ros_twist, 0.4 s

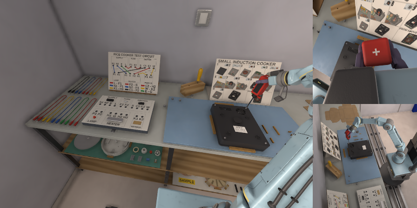R 659 -255 259, 69 40 -60, 50 -86 0, 41. Base. Camera 22 198 598, 74 12 -67, 16 -99 0

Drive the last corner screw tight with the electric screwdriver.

twist: {linear: {x: 0.001, y: -0.001, z: 0.008}, angular: {x: -0.01, y: 0.00, z: 0.00}}
gripper: {position: 0.032}
cmd_vel: {linear: {x: 0.000, y: 0.000}, angular: {z: 0.000}}
